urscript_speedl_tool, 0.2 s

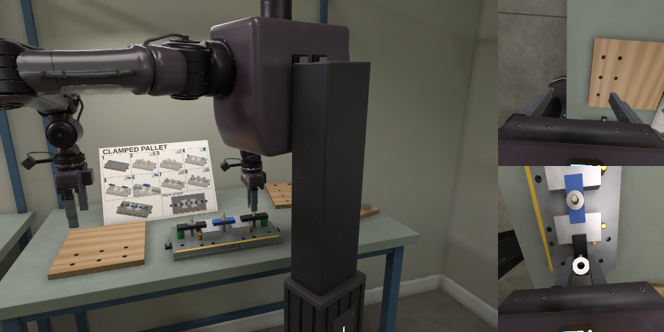R 2 419 1025, 0 100 1, -27 0 96, 26. L -438 331 778, 0 100 0, -25 0 97, 102. Base. Camera 525, -1 27 96, 100 2 0

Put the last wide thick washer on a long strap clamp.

speedl(in_tool([0.001, 0.000, 0.060, 0.00, 0.00, 0.00]), a=5) # right
rq_move(254) # right
speedl(in_tool([0.000, 0.000, 0.000, 0.00, 0.00, 0.00]), a=5) # left
rq_move(19) # left
set_base([0.000, 0.000, 0.00])
